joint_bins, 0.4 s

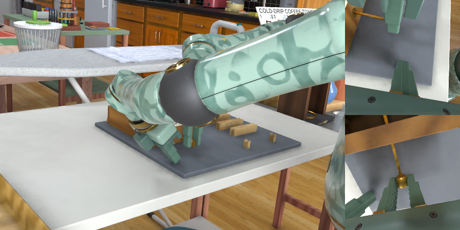R joints 72 36 -86 93 -137 96 53, 475 -176 42, -2 2 -100, -43 -90 -1, 19. L joints 66 -1 -77 46 121 -81 -59, 483 -93 27, -28 -56 -78, -90 44 0, 0. Torso joints 353. Base. Camera 110 753 407, 40 -87 -29, -90 -43 7

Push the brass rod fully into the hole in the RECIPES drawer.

133 122 130 97 137 124 104 1 128 128 128 128 128 128 128 0 128 128 128 128
